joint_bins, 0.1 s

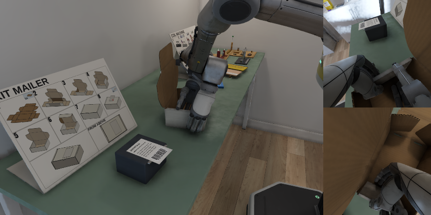R joints 100 22 -117 77 -61 26 -24, 627 156 840, 18 86 -47, 4 -48 -87, 53, tips 13 16 134, 25 85 135, 6 84 135, -11 85 132. L joints 102 44 -123 104 -98 60 -2, 564 178 809, 25 -32 -92, 1 -94 33, 21, tips 16 -33 134, 25 -69 135, 7 -70 136, -11 -70 131. Torso joints 659. Base. Camera 405 978 1282, 30 -84 -45, -94 -33 0

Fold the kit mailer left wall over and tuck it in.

128 128 128 128 128 128 128 93 128 128 128 128 128 128 128 128 128 128 128 128 128 129 128 128 128 128 128 51 128 128 128 128 128 128 128 128 128 128 128 128 128 128 128 128
